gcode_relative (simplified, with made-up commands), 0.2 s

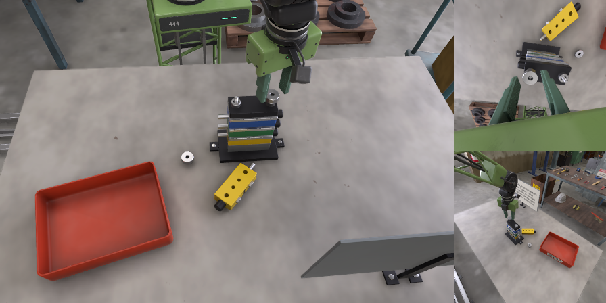R 815 77 178, 0 0 -100, 27 -96 0, 40. Base. Camera 1205 -108 638, -52 13 -85, 21 98 3

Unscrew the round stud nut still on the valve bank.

G91 G1 X0.1 Y0.2 Z-8.4 A-0.1 B0.0 C-0.2 S40.0
